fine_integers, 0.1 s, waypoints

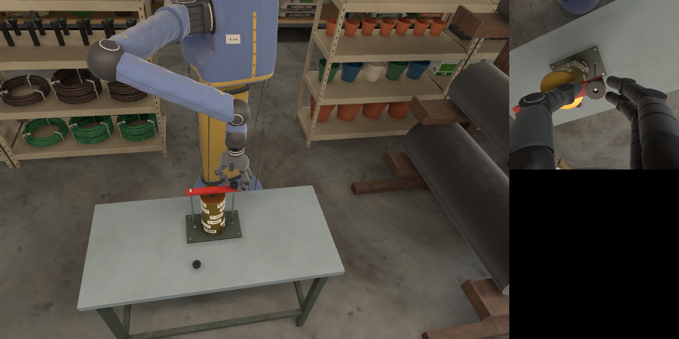R 703 -236 304, -1 0 -100, 59 81 -1, 41, tips 0 -32 176, 15 30 178, -15 32 178. Base. Camera 1536 -563 1345, -61 31 -73, 37 93 8
70308,-23644,30397,-9742,-29787,78,4070,0,-3216,17622,1517,3033,17768,-1517,3175,17799,0,0,0

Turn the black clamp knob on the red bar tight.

70330,-23656,30390,-3465,-31185,-38,4047,0,-3270,17616,1517,3108,17763,-1517,3158,17793,-1,5,4
